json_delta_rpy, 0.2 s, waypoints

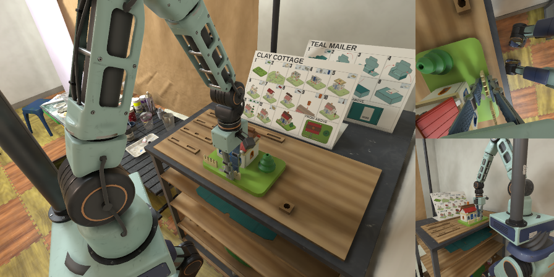R 370 109 52, 0 0 -100, -93 -37 0, 18. Base. Camera 113 -353 598, 30 74 -61, 89 -45 -11

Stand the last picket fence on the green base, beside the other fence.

{"arm": {"position": {"x": 0.0, "y": 0.1, "z": 4.2}, "rotation": {"roll": 0.0, "pitch": 0.0, "yaw": 0.1}}}
